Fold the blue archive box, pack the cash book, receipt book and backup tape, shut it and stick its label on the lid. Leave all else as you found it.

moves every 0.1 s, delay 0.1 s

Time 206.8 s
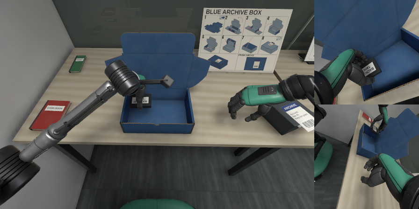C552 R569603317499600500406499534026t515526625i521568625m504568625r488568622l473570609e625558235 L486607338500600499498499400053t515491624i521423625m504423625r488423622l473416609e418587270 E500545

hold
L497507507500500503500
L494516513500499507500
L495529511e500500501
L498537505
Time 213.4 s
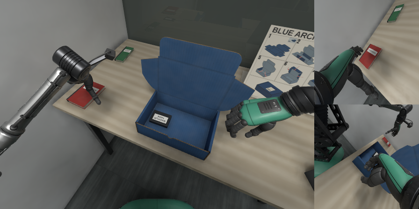C552 R562600300499600501401499510026t515526625i521568625m504568625r488568622l473570609e625556227 L437606347500600499561499421096t514532611i521373609m504376612r487376610l471384594e403583262 E500545

Lt501502497
L495503506500497500500t501495504i500505504m500505504r500505504l502505505
L483512520500489500500t500495505r500505504
L472520533500482500500t500496504i500504504m500505504r500505504
L466524539500479500500t500497503i500504504m500505504r500504504
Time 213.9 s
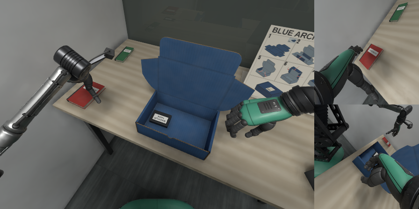C552 R562600300500600501401499510026t515526625i521568625m504568625r488568622l473570609e625556228 L434608350500600499565499424096t515532610i521374610m504374611r487375609l472383592e404583264 E500545

L465524540501479500500t500497502i500504504m500504504
L465524540501478500500t500497502i500504503m500503503
L470520534501481500500t500497502
L483511520501489501500t500498501i500503502m500502501
L494503507t500501499i500501500m500501500
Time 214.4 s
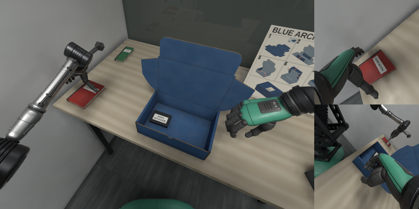C552 R562600300500600501401499510026t515526625i521568625m504568625r488568622l473570609e626556227 L418620368501600498588498452096t515528614i521379615m504379616r487379613l472385594e415581275 E500545

Lt499500500
Lt500499500
Lt500499500
hold
L500503500
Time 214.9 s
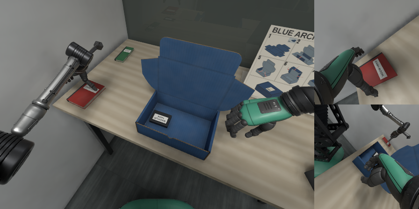C552 R562600300500600501401499510026t515526625i521568625m504568625r488568622l473570609e626556228 L416621370500600499589500455096t515525615i521380615m504380616r487379613l472385594e416580277 E500545

L499511500
L499519500
L499523500
L500523500
L500523499t501501500
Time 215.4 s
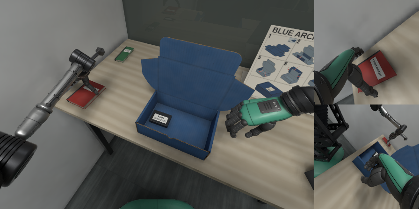C552 R562600300500600501401499510026t515526625i521568625m504568625r488568622l473570609e626556228 L416628370500600499589500455096t514526614i521380615m504380616r487379613l472385594e417581276 E500545

L500519499
hold
L499503500
hold
hold
hold
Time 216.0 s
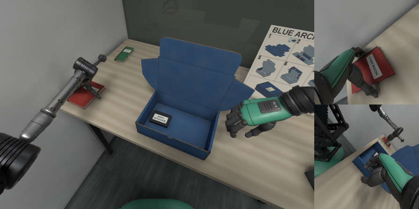C552 R562600300500600501401499510026t515526625i521568625m504568625r488568622l473570609e626556228 L416635370500600499589500455096t515527615i521380615m504380616r487379613l472385594e418583275 E500545

hold
Lt500496502i500502502m500504503r500506504l499504504
Lt500495503r500507504
Li500503503m500504503r500507504l500505504
Lt500497502i500504503m500504503r500506503l500507505
Li500505503m500504503r500505503l500508505
Lt500497502i500506504m500505503r500504503
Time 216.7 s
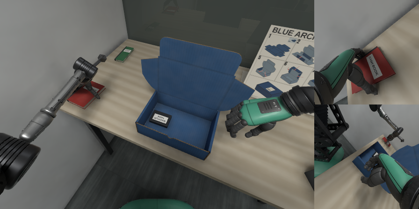C552 R562600300500600501401499510026t515526625i521568625m504568625r488568622l473570609e626556228 L416635370500600499589500455096t515521618i521384619m504385621r488388618l472394601e418583275 E500545

Lt500497502i500505503m500505503r500504503l500503502
Lt500497502i500506503m500506503r500505502
Lt500494503i500507503m500507503r500507501
Lt500494503m500508503l500502501
Lm500508502r500504500l500504502
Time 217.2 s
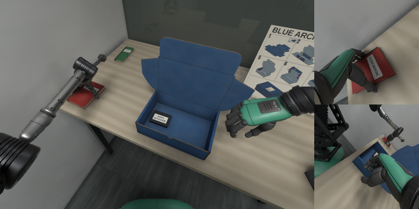C552 R562600300500600501401499510026t515526625i521568625m504568625r488568622l473570609e625556228 L415634370499600500589501455096t515516621i521394624m504388624r488396622l472398604e418583275 E500545

Lt500500499i500498499m500508501r500499500
hold
Ll500501501
Lt500501500l500501501
Lt500502499m500503501l500503501
Ll500504502
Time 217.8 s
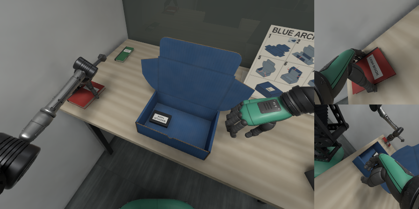C552 R562600300499600501401499510026t515526625i521568625m504568625r488568622l473570609e625556228 L415634370499600500589501455096t515516621i521392623m504393624r487395622l472403606e418583276 E500545

Ll500501501
Lt500492503i500504501m500501500r500501500l500493496
Lt500479505i500510503m500505501r500503501
Lt501468505i500516504m500508501r500504501
Lm500509501r500505501
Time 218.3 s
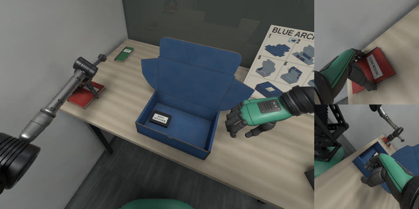C552 R562600300499600501401499510026t515526625i521568625m504568625r488568622l473570609e625556228 L416634370499600500589501455096t515511622i521394623m504393624r487395622l473402605e418583276 E500545

Lt500473503i500518505m500509502
Lr500507502
Li500519504
hold
hold
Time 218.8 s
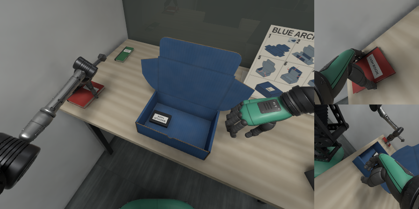C552 R562600300499600501401499510026t515526625i521568625m504568625r488568622l473570609e625556228 L415634370499600500589501455096t515510623i521394624m504394625r487395622l473401605e418583276 E500545

R525502501500507500500 L501491499r501505501e495496501
R552505501500513500500 L503480498499502499500
R569508499499518500500 L509472494500507500500
R566507498500517500500 L518472488500514500500
R543505498500511500500 L528476482500523500500
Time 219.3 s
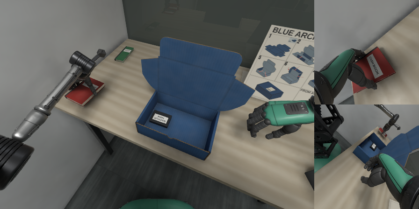C552 R582602301499600501404499528026t515526625i521568625m504568625r488568622l473570609e622564217 L418626369500600499586500449096t516510623i521394623m504394625r488395622l473401605e415582275 E500545

R518502499 L535479478500529500500
L539482475499532500500
L539482474499533499500
L540481474500533499500e480496484
L540481475500533500500t498473502r500506501
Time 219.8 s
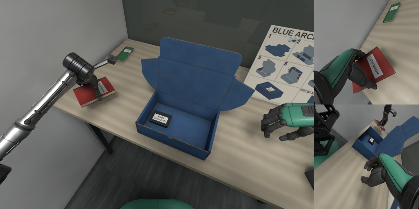C552 R590603300499600501406499534026t515526625i521568625m504568625r488568622l473570609e620567213 L436616357500600499550499414096t516510623i521394623m504394625r488395622l473401605e406584265 E500545

L539484476500533500500
L537486477500533499500
L536488478499533499500
L535490480499533500500
L534492482500533500500
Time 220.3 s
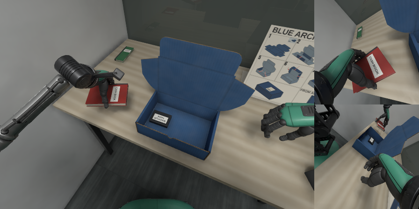C552 R590603300499600501406499534026t515526625i521568625m504568625r488568622l473570609e620566213 L455609346500600499496499400096t516510623i521393623m504394625r487394622l473401605e399581259 E500545

L534495483500533499500t498475502i499520504r501508502
L533495483500533499500
L532496484500533499500
L532496484500533499500
L532496484500533499500
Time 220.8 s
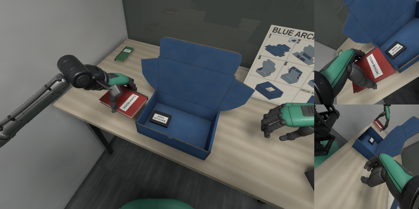C552 R590603300499600501406499534026t515526625i521568625m504568625r488568622l473570609e620566213 L471607337500600499442499418096t516510623i521393623m504394625r488394622l473400605e398579261 E500545

L533496484500533499500
L533496484500532500500
L535497484500532500500t497475502m501508500r501507502l499498499
L537497484500532500500
L542498484500533499500
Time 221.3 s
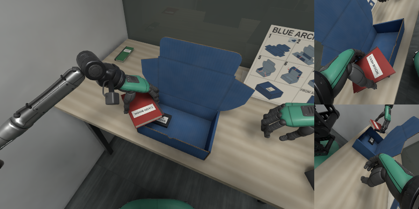C552 R590603300499600501406499534026t515526625i521568625m504568625r488568622l473570609e620566213 L488606329500600499407500463096t515510623i521393623m504394625r488394622l473400605e404579268 E500545

L548499484500533499500
L555501485500532500500
L559502485500532500500
L562502485500532500500
L559502486500530499500
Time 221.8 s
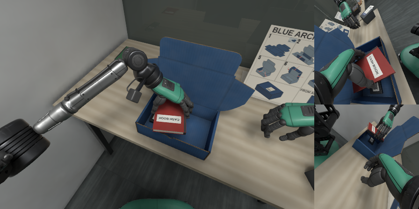C552 R590603300499600501406499534026t515526625i521568625m504568625r488568622l473570609e620566213 L515606321500600499402500519096t515510623i521393623m504394624r488394622l472400605e423579281 E500545

L539501491501520499500
L515500496
hold
Lt497476502i500521504
hold
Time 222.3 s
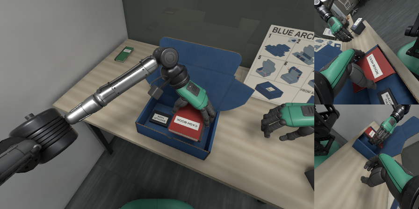C552 R590603300499600501406499534026t515526625i521568625m504568625r488568622l473570609e620566213 L528607318500600499409501541096t515510623i521393623m504394624r488394622l472400605e439576287 E500545

hold
L503509506
L504519511
L503532509
L501538504500500500500
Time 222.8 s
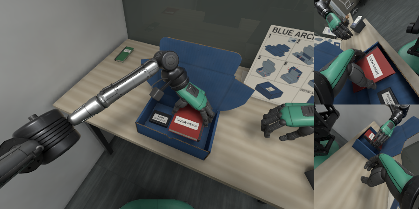C552 R590603301499600501406499534026t515526625i521568625m504568625r488568622l473570609e620566213 L529612321500600499409501541096t515510623i521394623m504394624r488394622l472400604e441577287 E500545

L500541501
L500538500t498477502m500508501r500507502
L500530499
L500521499
L500510500
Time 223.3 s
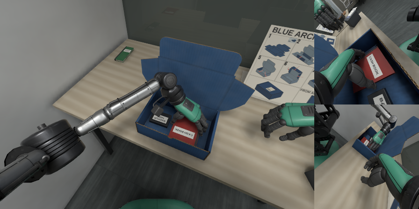C552 R590603300499600501406499534026t515526625i521568625m504568625r488568622l473570609e620567213 L529631321500600499409501541096t515510623i521394623m504394624r488394622l472400604e443582283 E500545

hold
hold
Lt499489502i500510503m500504501r500504501l500499500
Lt501500500i500501500m500501500r500501500
Lt500501500i500499499m500499499r500499499
Lt500501500i500499499m500498499r500498499l500499499
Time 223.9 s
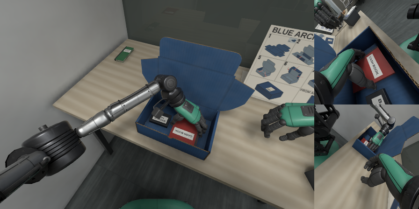C552 R590603300499600501406499534026t515526625i521568625m504568625r488568622l473570609e619567213 L529632321500600500409500541096t515511623i521393623m504393624r488394622l472399604e443582283 E500545

Lt500501500i500498499m500497499r500497499l500498499
Lt500501500i500497499m500497499r500497499
Lt500508497i500493496m500494497r500495497l500492495
L500500500t500507497m500496498l500495496
Li500497498m500499499l500496497
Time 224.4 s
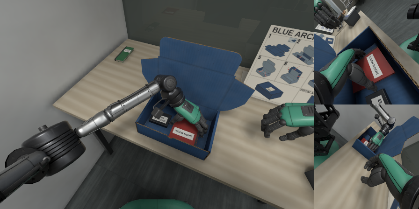C552 R590603300499600501406499534026t515526625i521568625m504568625r488568622l473570609e620566213 L529632321500600499409500541096t515517621i521387620m504387622r488388619l472393601e443582283 E500545

Lt500501499i500501501m500501501l499497498
Lt500499500i500503503l499496498
Li500503502
L500498500t500499500
L500495500
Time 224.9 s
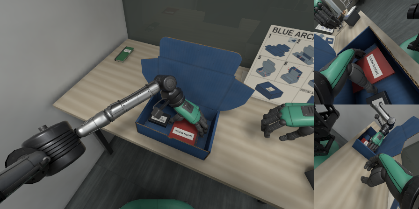C552 R590603300499600501406499534026t515526625i521568625m504568625r488568622l473570609e620566213 L529632321500600499409501541096t515519620i521388621m504388622r488387618l472390599e443582283 E500545

L499483499
L499467499
L496454499500499500500
L492450501500497499500e486487509
L479456504501493497500
